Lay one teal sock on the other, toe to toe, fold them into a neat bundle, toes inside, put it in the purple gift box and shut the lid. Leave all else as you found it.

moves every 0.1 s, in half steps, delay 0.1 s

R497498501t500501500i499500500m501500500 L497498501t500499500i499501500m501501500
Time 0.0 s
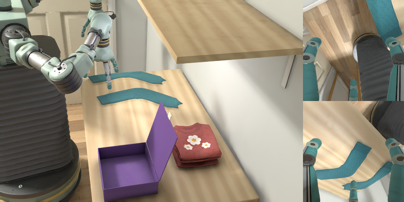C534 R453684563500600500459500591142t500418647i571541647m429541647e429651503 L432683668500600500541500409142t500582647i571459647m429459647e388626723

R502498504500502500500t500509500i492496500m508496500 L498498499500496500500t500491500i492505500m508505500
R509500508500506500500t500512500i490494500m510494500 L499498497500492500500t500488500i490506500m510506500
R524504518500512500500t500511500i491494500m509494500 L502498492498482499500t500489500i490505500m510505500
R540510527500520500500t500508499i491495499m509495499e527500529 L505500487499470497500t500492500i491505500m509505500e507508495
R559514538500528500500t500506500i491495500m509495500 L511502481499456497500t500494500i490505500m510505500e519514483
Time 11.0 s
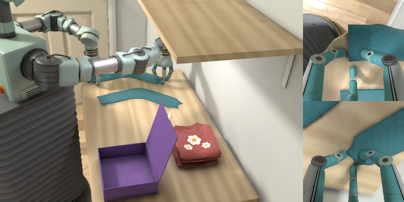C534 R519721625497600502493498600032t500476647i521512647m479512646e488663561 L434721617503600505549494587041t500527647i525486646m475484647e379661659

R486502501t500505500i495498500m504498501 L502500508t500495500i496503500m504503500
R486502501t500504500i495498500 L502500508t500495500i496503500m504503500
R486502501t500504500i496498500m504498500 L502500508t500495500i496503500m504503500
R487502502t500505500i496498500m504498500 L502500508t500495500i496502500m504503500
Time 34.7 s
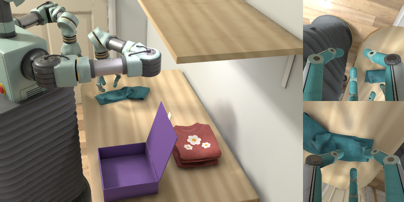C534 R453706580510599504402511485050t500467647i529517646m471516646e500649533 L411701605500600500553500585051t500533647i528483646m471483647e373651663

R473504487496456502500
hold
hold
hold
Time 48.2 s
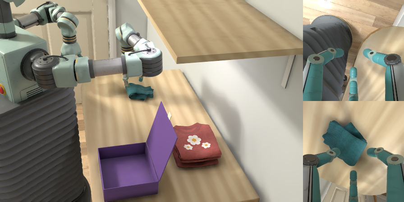C534 R480704592513599503402513482066t500459646i536521646m464520646e501645526 L411701605500600500553500585051t500533647i528483646m471483647e373651663

hold
hold
hold
hold
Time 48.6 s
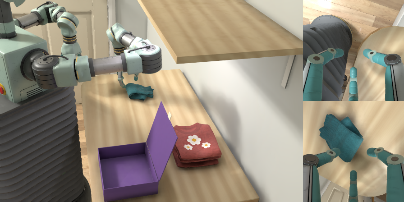C534 R476704592517598504404517479066t500459646i536521646m464520646e501644529 L411701605500600500553500585051t500533647i528483646m471483647e373651663

R499508502
R502520501
R505542503
R507558504
R510564503
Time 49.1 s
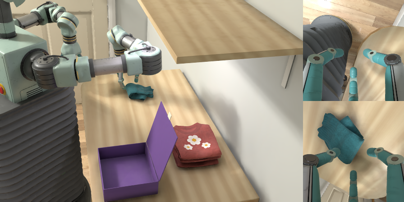C534 R477708593517599504404517479066t500459646i536521646m464520646e501645529 L411701605500600500553500585051t500533647i528483646m471483647e373651663

R507562504
R505552503
R502542501
R498530499
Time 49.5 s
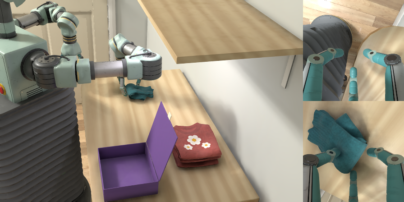C534 R478718593517599504404517479066t500459646i536521646m464520646e501651529 L411701605500600500553500585051t500533647i528483646m471483647e373651663

R498520499
hold
hold
R498508499
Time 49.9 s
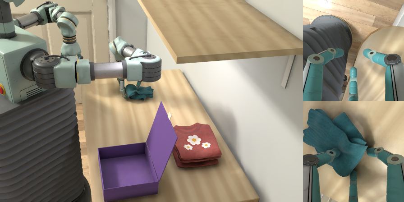C534 R478720593517598504404518479066t500459646i536520646m464520646e501654529 L410701605500600500553500585051t500533647i528483646m471483647e373651663

hold
Ri499500501
Rt500500501
Rm500501501
hold
hold
hold
Rt500499500
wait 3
Ri498500501m499502500
Rt500505500i495498500m505498500
R503506499
R504506500500498500500
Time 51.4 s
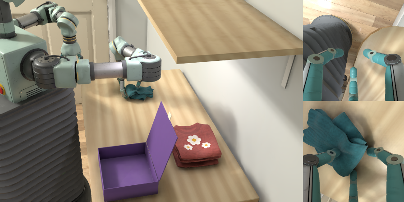C534 R478720593517598504404518479064t500460646i535520647m466520647e501654530 L411701605500600500553500585051t500533647i528483646m471483647e373651663

R506506501t500505500i496498500m504497500
R507506500i496497500m504497500
R507506500t500504500i496497500m504497500
R507506500t500504500i496497500m504497500
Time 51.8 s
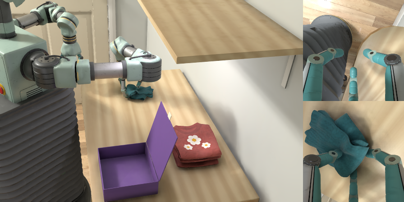C534 R479720594518598504404518478054t500464646i530518646m471517647e501654529 L411701605500600500553500585051t500533647i528483646m471483647e373651663

R506506501t500504500i496498500m504497500
R506506501t500504501i496498500m504497500
R506506501i496498500m505497500
R507506500t500503501i496497500m505497500
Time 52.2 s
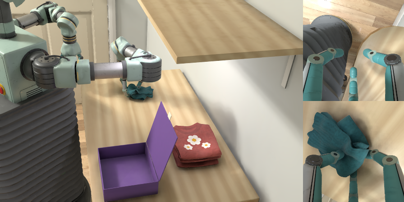C534 R481720594518598505404518479044t500469646i526516646m475514647e501654529 L411701605500600500553500585051t500533647i528483646m471483647e373651663

R507506500t500504501i496497500m505497500
R509508501t500504501i496497500m505497500
R508508502t500504501i496497500m505497500
R508508502t500498500i496497500m506497499
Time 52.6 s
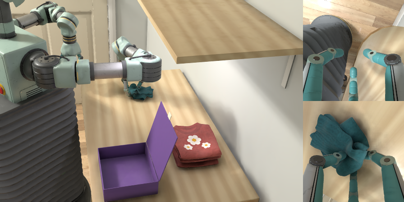C534 R482720594518598505404519478036t500474646i523514647m479512647e501653528 L410701605500600500553500585051t500533647i528483646m471483647e373651663

R506510501i495496500m506496499
R509510501m507496499
R509510501i494496499m506496499
R509508501t500497501i494496499m506496499
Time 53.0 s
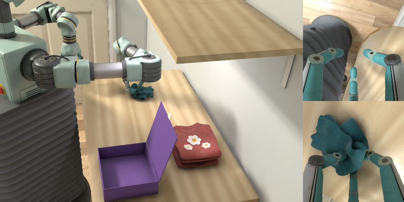C534 R483720595518598504404518478031t500473645i521513647m482510648e501654528 L410701605500600500553500585051t500533647i528483646m471483647e373651663

R509508501i494496499m507496499
R510508499i498498499m503498498
R510510499t500509498i485491492m516491491
R510510499t500521492i472483481m529484479
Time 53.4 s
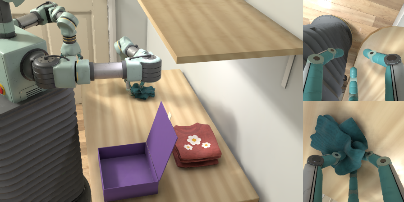C534 R485720595518598505404518478029t500472645i519511647m484509648e501654528 L410701605500600500553500585051t500533647i528483646m471483647e373651663

Rt500529485i463478469m537479467
Ri468481473m533482471
R499508497t500525488i470483475
R499506497t500524488m531484473
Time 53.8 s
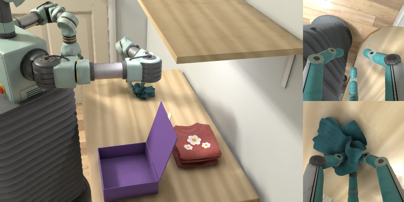C534 R486720595518598505404519478014t500478643i511506643m491504643e501654528 L411701605500600500553500585051t500533647i528483646m471483647e373651663

R499500497498500503500
R502490497497500505500
R504474498498500508500
R507460500497500510500
R509448501497500510500
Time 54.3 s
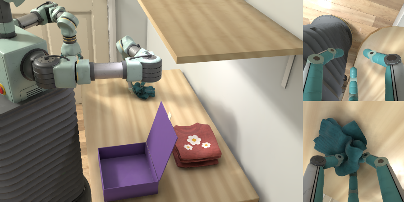C534 R486719595516599504404517478013t500479643i512506643m491504643e501653527 L411701605500600500553500585051t500533647i528483646m471483647e373651663

R512436503497500512500i470484475m530483473
R516426504497500512500
R520414505496500514500
R522406506496500516500
